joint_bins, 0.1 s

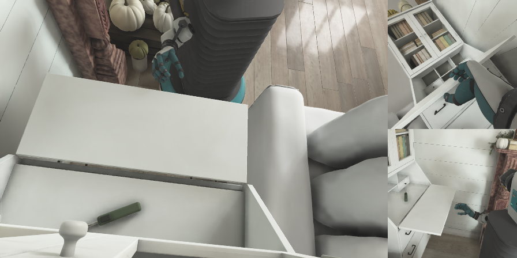R joints -38 13 124 51 41 27, 328 -307 802, 97 25 5, 20 -87 44, 46, tips 15 16 124, 21 77 126, 4 77 125, -13 78 122, -27 79 109. Torso joints 230. Camera 797 -451 1535, -33 21 -92, 21 97 15

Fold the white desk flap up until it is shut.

132 128 123 140 134 131 123 128 128 128 128 128 128 128 128 128 128 128 128 128 128 128 128
